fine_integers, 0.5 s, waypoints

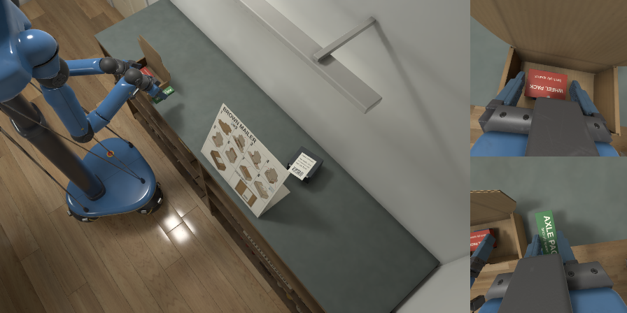R 440 -193 119, 43 0 -90, 3 -100 1, 34. L 456 31 53, 67 2 -74, 3 -100 0, 92. Base. Camera 81 -1274 1574, 26 37 -89, 79 -61 -2
43953,-19257,11889,30588,428,6997,3381,45577,3118,5301,-29272,-429,-11212,9157,0,0,0

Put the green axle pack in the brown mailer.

44789,-10048,11035,30654,210,7005,3146,45743,8840,10570,-29949,2195,-11796,9157,7,1,4
